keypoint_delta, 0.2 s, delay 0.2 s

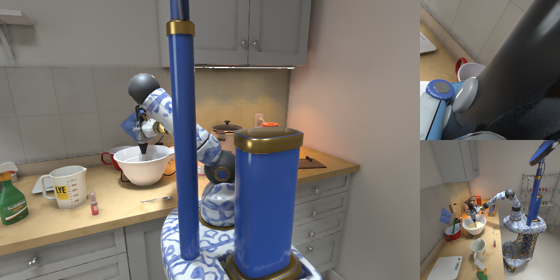R -373 232 1123, -83 14 54, 55 0 84, 4, tips 0 -3 142, 12 12 142, -6 7 137. Base. Camera 497, 0 25 97, 100 1 0

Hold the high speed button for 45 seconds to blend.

R498498499502503503497503495t500513494i495492498m507490493 B500500500
